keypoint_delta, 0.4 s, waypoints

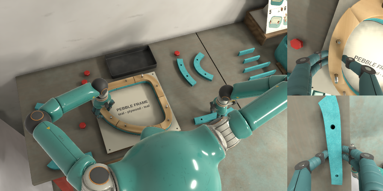R 418 1305 666, 1 100 1, 28 1 -96, 30, tips 0 -24 145, 12 22 147, -12 23 147. L -146 1267 658, 0 100 0, 78 0 63, 29, tips 0 24 145, 12 -23 146, -12 -23 146. Base. Camera 1325, 3 86 51, 100 -4 0

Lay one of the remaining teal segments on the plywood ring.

R500500500505501484496500515t500514495i500488497m500489497 L500504500489501490512501509t500488496i500509497m500509497 B500500500
